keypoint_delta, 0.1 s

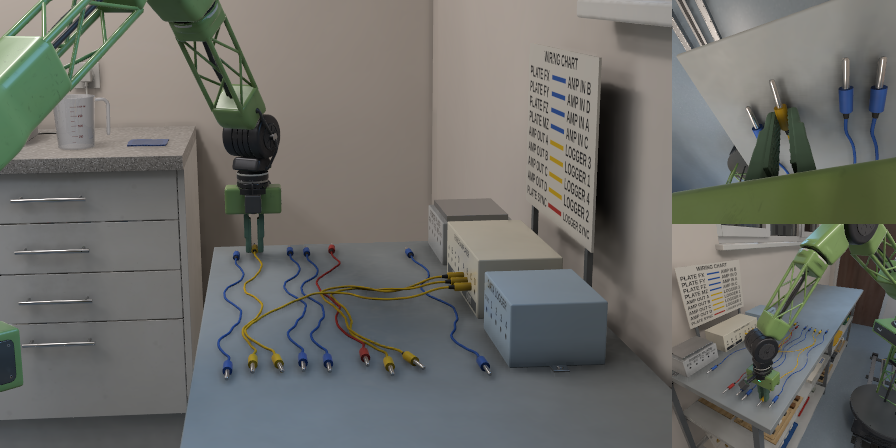R -171 533 2098, 0 100 0, 100 0 6, 12. Base. Camera 538, 0 22 98, 100 1 0

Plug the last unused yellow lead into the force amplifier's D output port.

R504454495512500503488500499 B500500500
